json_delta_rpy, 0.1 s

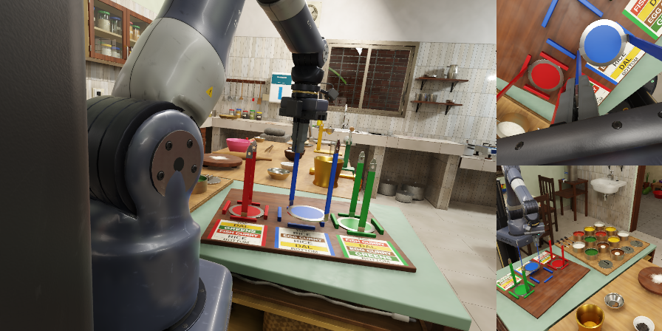R 494 -223 214, 1 0 -100, -70 -72 -1, 3. Base. Camera -231 -127 316, 98 3 -22, 5 -99 9

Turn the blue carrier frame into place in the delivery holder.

{"arm": {"position": {"x": 7.2, "y": -2.6, "z": -0.5}, "rotation": {"roll": 0.1, "pitch": 0.0, "yaw": -4.0}, "grip": 0.00}}
